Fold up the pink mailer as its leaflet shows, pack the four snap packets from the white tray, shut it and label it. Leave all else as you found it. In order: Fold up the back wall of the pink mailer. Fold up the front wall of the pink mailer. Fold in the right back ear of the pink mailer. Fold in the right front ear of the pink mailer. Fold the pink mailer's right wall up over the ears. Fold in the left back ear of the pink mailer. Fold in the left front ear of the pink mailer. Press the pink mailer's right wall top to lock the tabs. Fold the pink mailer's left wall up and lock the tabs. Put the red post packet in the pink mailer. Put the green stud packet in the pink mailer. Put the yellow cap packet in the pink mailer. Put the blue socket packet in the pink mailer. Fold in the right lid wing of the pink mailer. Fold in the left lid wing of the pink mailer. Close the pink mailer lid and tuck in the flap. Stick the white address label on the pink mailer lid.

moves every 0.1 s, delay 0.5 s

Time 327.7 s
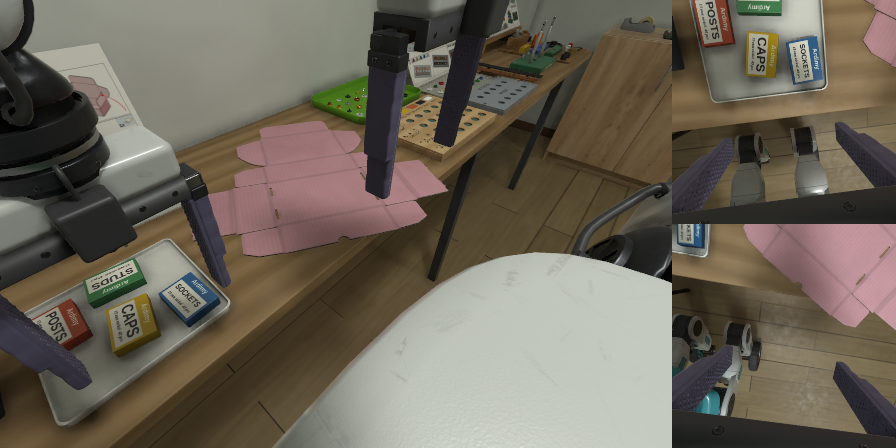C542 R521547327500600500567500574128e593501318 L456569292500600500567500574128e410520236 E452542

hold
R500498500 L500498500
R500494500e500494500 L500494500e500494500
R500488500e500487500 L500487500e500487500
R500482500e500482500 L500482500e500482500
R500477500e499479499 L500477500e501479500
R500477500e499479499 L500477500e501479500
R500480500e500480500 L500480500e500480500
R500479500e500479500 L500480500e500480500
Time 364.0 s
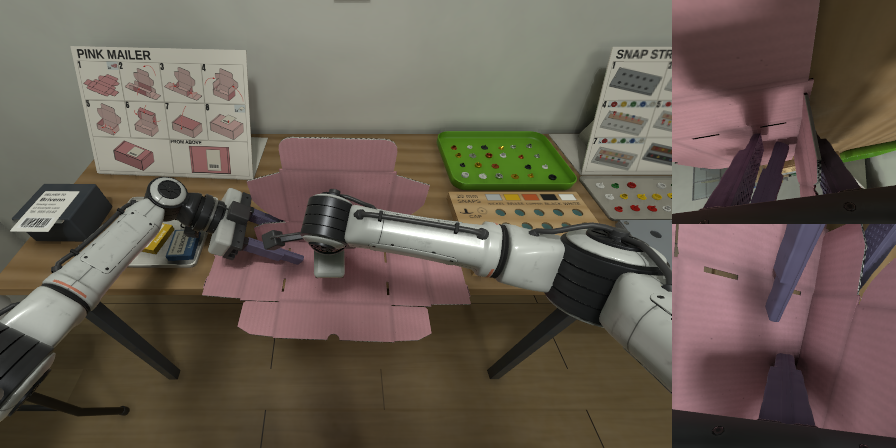C548 R498634348500588547499453588000e571570294 L482633352582557504498495600053e409586276 E500549

R512504444
R511515449
R509527456
R507531468
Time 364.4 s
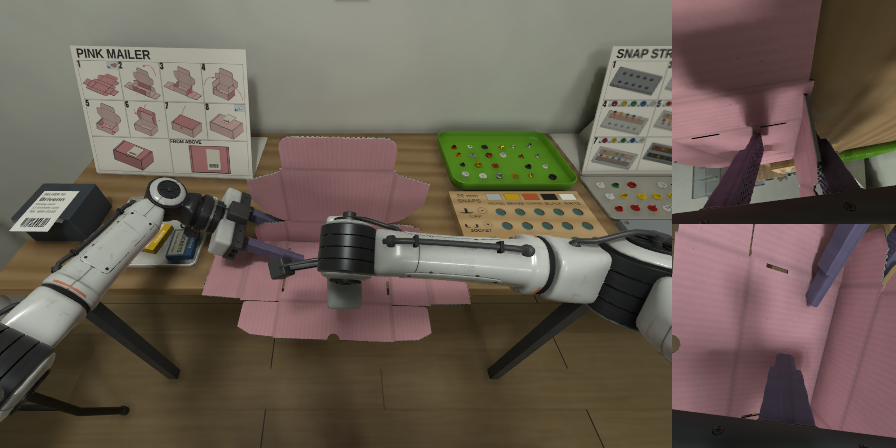C548 R503629328499588547499453588000e580571291 L482633352582557505498495600053e409587276 E500549

R504528480
R502517491
hold
R500501500
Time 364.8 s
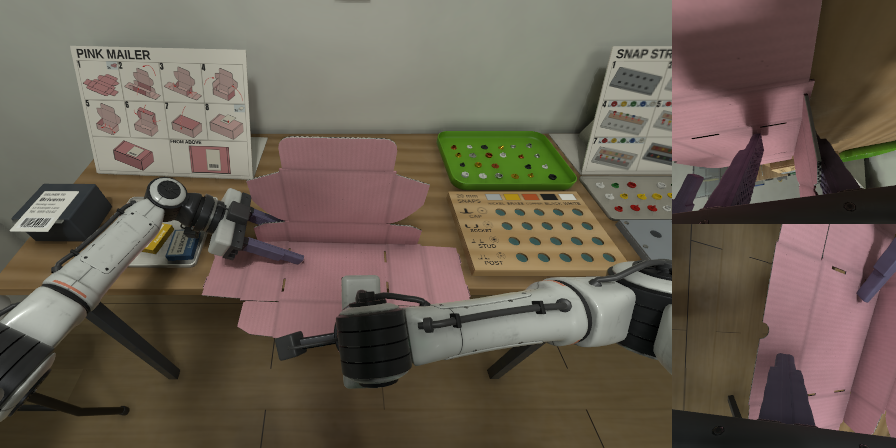C548 R508633305499588547499453588000e583579285 L482633352582557505498495600053e409587276 E500549

hold
hold
hold
hold
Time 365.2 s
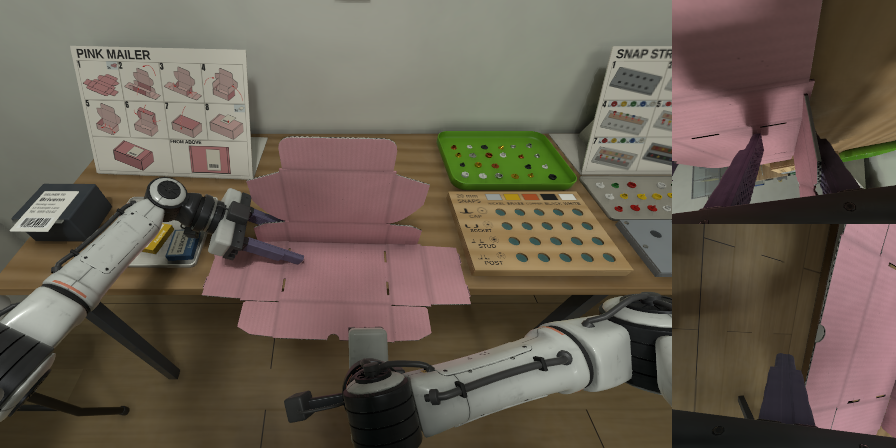C548 R509642297500588547499453588000e583583282 L482633352582557505498495600053e409587276 E500549

R499500502
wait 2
R500501500
hold
R498501505500502500500
R493502515500505500500
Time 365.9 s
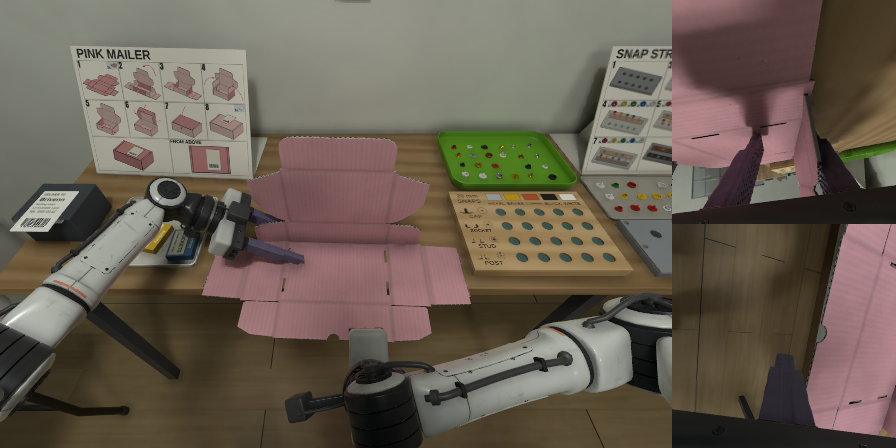C548 R509642297500588547499453588000e583583282 L482633352582557505498495600053e409587276 E500549

R492499518500505500500
R496492514e494493508
R500484510
R501478510500500500500
R501475514
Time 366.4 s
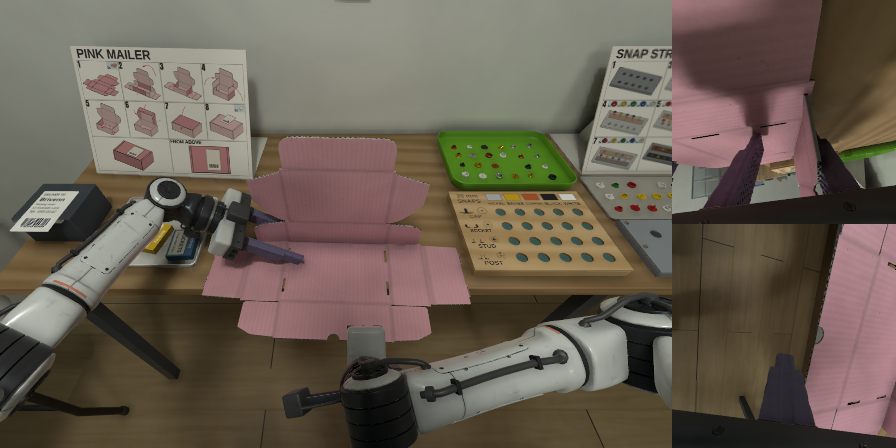C548 R508643300501588547502453588000e581583282 L482633352582557505498495600053e409587276 E500549

R500474518
R499476523
R500480526
R500486528
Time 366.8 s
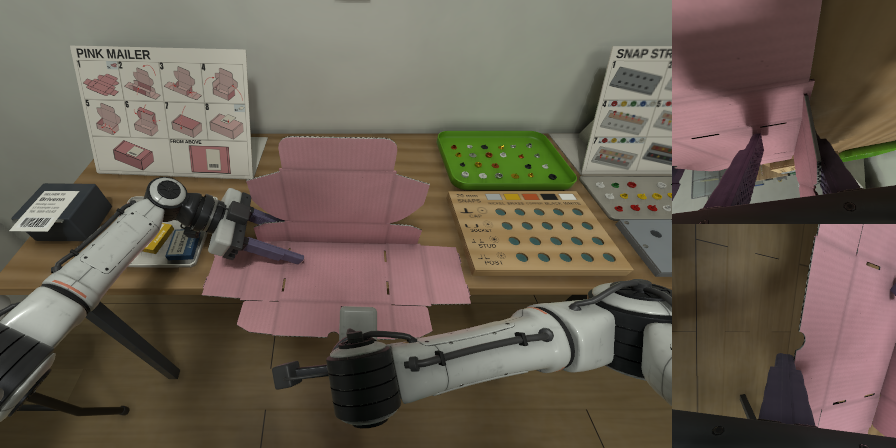C548 R507637304502589546503454589000e580580286 L482633352582557505498495600053e409587276 E500549

R501492528
R501499529
R501505530
R502513528
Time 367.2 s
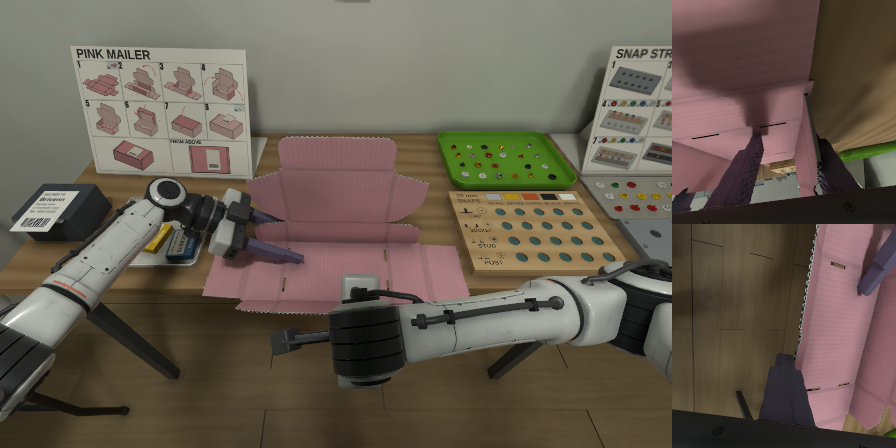C548 R507627311502589546504454589000e580575289 L482633352582556505497495600053e409587276 E500549

R502520526
R502520519
R502513509
R501504501
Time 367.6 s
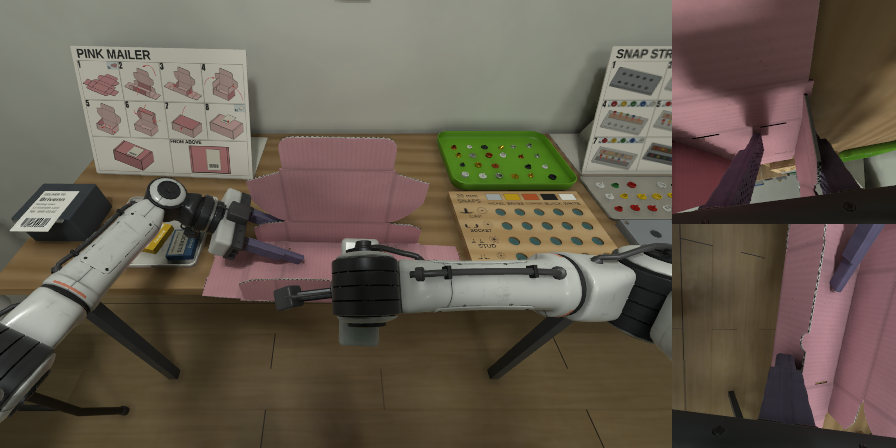C548 R508625322502589546504453588000e581572290 L482633352582556505497495600053e409587276 E500549

R501494491
R502480480
R504467471e502490505
R515466481499499503500
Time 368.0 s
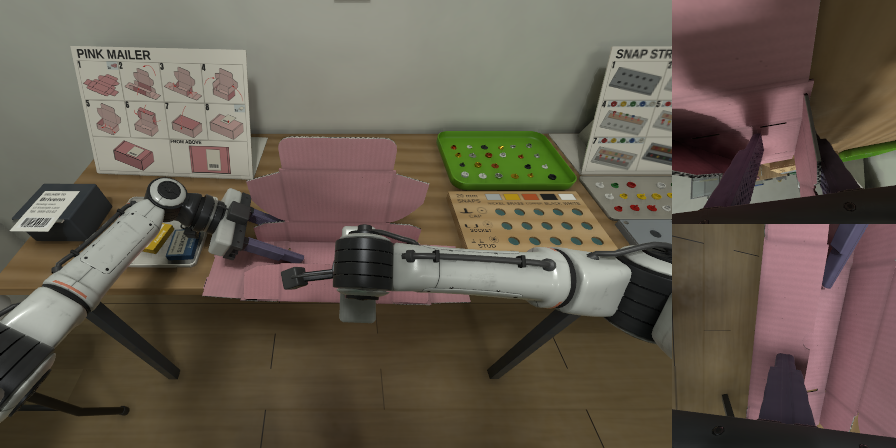C548 R508629329502588547504453588000e581572291 L482633352582556505497495600053e409587277 E500549

R532476501497498509500
R545489517495497513500
R550498524495496515500
R550502525496495516500
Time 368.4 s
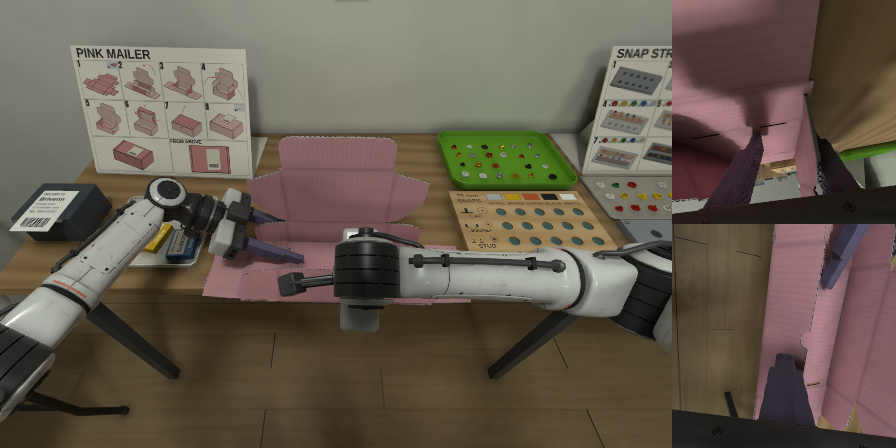C548 R508620321502588547504453588000e582570291 L482633352582556505498495600053e409587276 E500549

R550502526496495516500
R549502527496496516500
R548502528496496517500
R537505533496495518500
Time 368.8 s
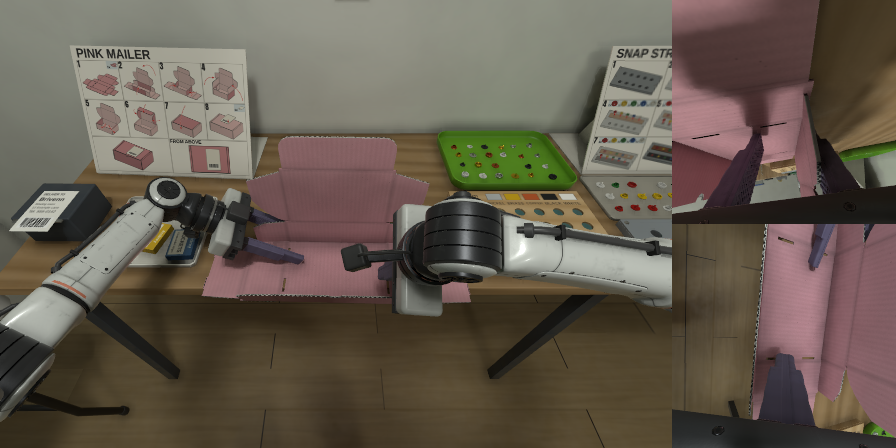C548 R526614325484590542508459591000e608564278 L482633352582556505498495600053e409587276 E500549

R516511541496495520500
R498516544496495520500
R488519542496495518500
R481520537496495517500
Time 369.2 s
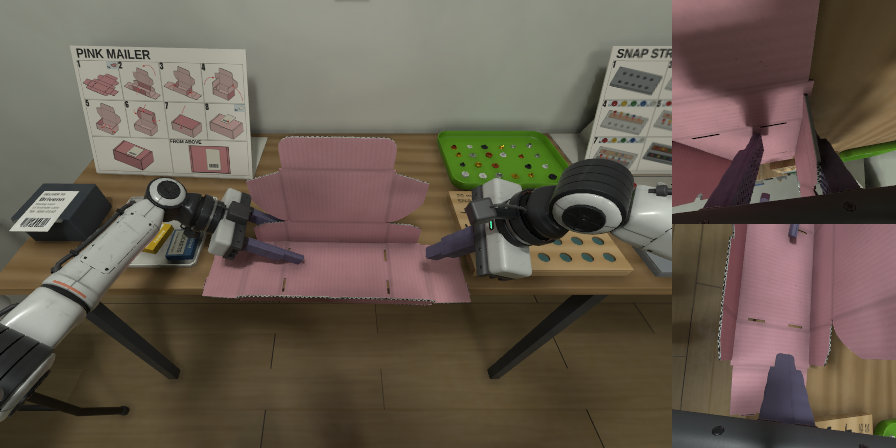C548 R547615336460585534511468594000e626556259 L482633352582556505498495600053e409587276 E500549

R474518523497497511500
R469514507
R477508500
R490504499
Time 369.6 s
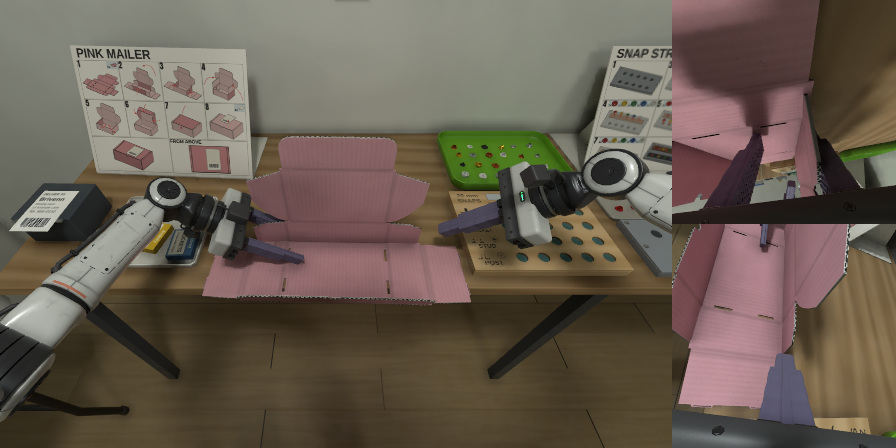C548 R550620355434571525512477597000e618564267 L482633352582556505498495600053e409587276 E500549

R498502500500500500500
hold
hold
R501501494501497500500e504497497 L499517495498501503500
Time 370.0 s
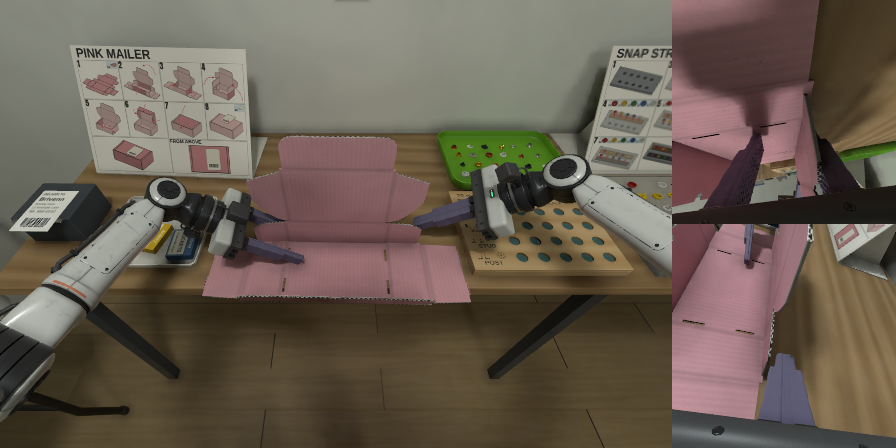C548 R540626360427565521511481597000e608571274 L482633352582556505498495600053e409587276 E500549

R503501485502494501500 L499517495495501504500
R501501478505494500500 L499517495495500504500
R495502473508495498500
R487503473510498496500
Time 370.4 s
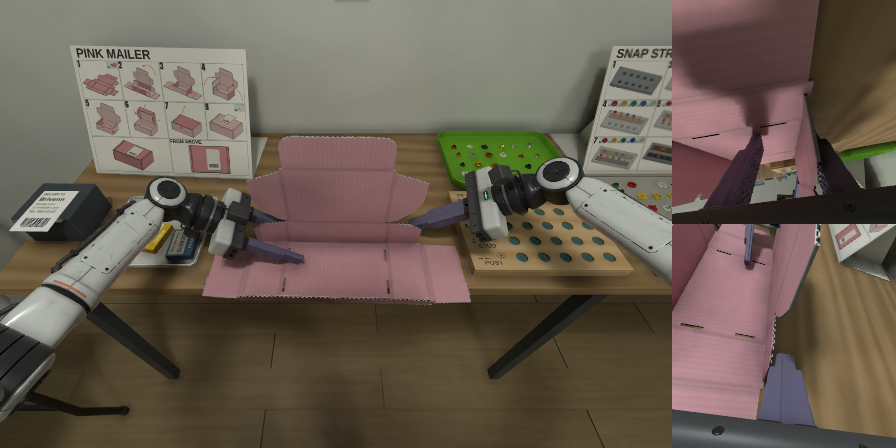C548 R539626360427564522512480597000e608571274 L482633352582556505498495600053e409587276 E500549

R479503475511500494500
R475502482510503492500
R476501491509507491500e507488500
R476500496508508491500e501491507
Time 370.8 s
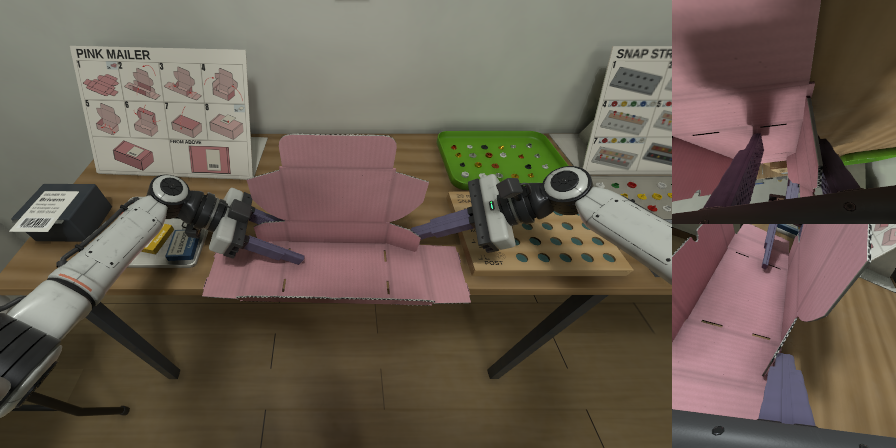C548 R539627351426564521504472596000e614571267 L482633352582557502498501600053e411586278 E500549

R476500500507508491500
R476500505507509490500
R478500511507510488500
R481500517506509486500
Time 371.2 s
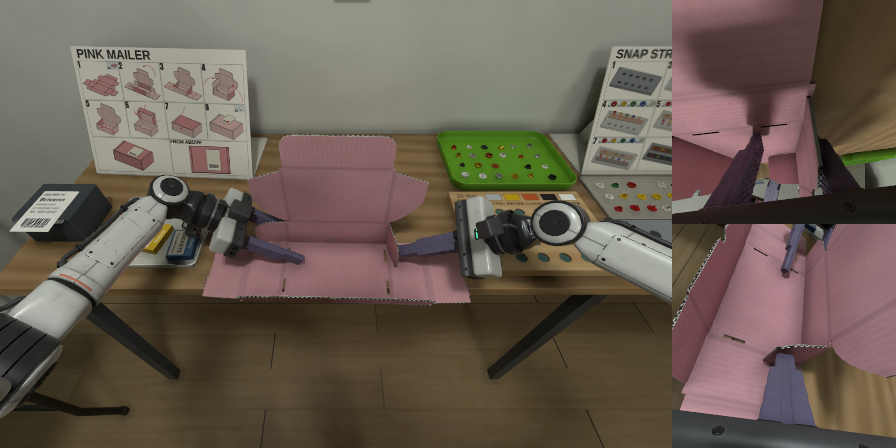C548 R529628343435568535505457590000e619568262 L482633352582557502498501600053e411586278 E500549

R485500519505507486500 L498516495500501503500
R489499519505505489500
R493500515504503494500
R497501508
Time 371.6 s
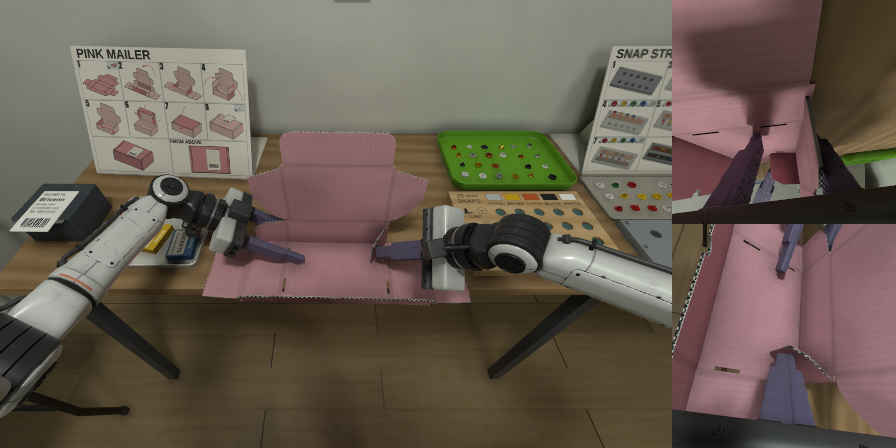C548 R519627345452572550508447584000e613572268 L482633352582557502497501600054e411586278 E500549

R502496499500500499500
R507485489
R513474479
R519467469500499500500
